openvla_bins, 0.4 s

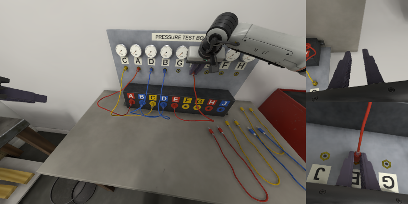R 215 -160 541, 9 16 98, -99 -9 10, 14. L -394 -10 344, -4 14 99, -100 5 -5, 26. Base. Head -4 42. Camera 487, 0 -74 -67

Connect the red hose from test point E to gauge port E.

129 120 135 128 128 128 1 128 128 128 128 128 128 52 128 128 128 128 128
